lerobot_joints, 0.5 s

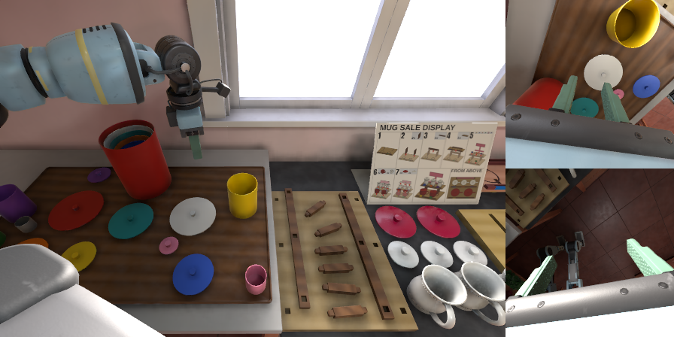R joints 20 118 33 136 123 -83 54, 328 -302 317, 0 0 -100, 1 -100 0, 110. L joints 134 53 -105 90 -82 86 -14, 559 343 200, 0 0 -100, -77 -64 0, 39. Torso joints 355. Base. Head 24 43. Camera 207 34 555, 66 29 -69, 41 -91 0
{"right_j1.pos": 20.1, "right_j2.pos": 118.0, "right_j3.pos": 32.7, "right_j4.pos": 136.0, "right_j5.pos": 123.2, "right_j6.pos": -83.3, "right_j7.pos": 54.4, "right_grip.pos": 100, "left_j1.pos": 134.0, "left_j2.pos": 52.6, "left_j3.pos": -104.6, "left_j4.pos": 90.0, "left_j5.pos": -82.1, "left_j6.pos": 86.1, "left_j7.pos": -14.3, "left_grip.pos": 35, "t1.pos": 355.4, "forward.pos": 0.0, "left.pos": 0.0, "turn_left.pos": 0.0, "pan.pos": 24.0, "tilt.pos": 43.5}

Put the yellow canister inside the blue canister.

{"right_j1.pos": 20.1, "right_j2.pos": 118.0, "right_j3.pos": 32.7, "right_j4.pos": 136.0, "right_j5.pos": 123.2, "right_j6.pos": -83.3, "right_j7.pos": 54.4, "right_grip.pos": 100, "left_j1.pos": 129.4, "left_j2.pos": 40.7, "left_j3.pos": -105.8, "left_j4.pos": 89.4, "left_j5.pos": -83.3, "left_j6.pos": 80.1, "left_j7.pos": 1.4, "left_grip.pos": 35, "t1.pos": 355.4, "forward.pos": 0.0, "left.pos": 0.2, "turn_left.pos": 0.0, "pan.pos": 24.0, "tilt.pos": 43.6}
